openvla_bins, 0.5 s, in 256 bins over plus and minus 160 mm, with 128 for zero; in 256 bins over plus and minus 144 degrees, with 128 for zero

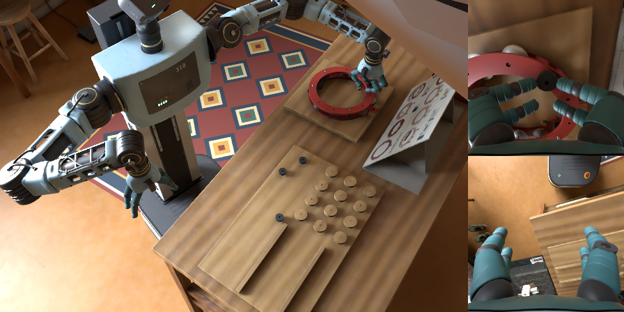R -228 110 1217, 7 58 81, 78 -54 32, 112, tips 19 -66 131, 19 66 131, -19 66 131, -19 -66 131. L 480 -247 1607, 6 57 82, 67 58 -46, 22, tips 19 20 109, 19 -19 108, -19 -18 108, -19 18 108. Base. Camera 1248, -7 -58 -81

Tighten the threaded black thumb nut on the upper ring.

128 128 128 128 128 128 255 128 128 128 128 128 128 128 128 128 128 128 128 125 124 131 130 140 144 13 128 125 128 128 130 127 128 130 128 128 126 128 128 128 128
